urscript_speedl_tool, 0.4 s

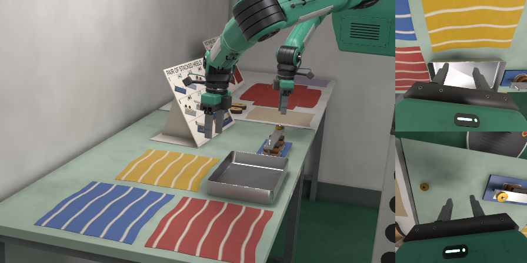R 357 500 2221, -1 100 0, 4 0 -100, 43. L 76 463 1702, 0 100 0, 46 0 89, 61. Base. Camera 614, 2 26 96, 100 -6 0

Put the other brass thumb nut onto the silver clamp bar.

speedl(in_tool([0.039, -0.188, 0.021, -0.01, 0.01, 0.62]), a=5) # right
rq_move(155) # right
speedl(in_tool([0.000, 0.001, -0.001, 0.00, 0.00, 0.00]), a=5) # left
rq_move(115) # left
set_base([0.000, 0.000, 0.000])
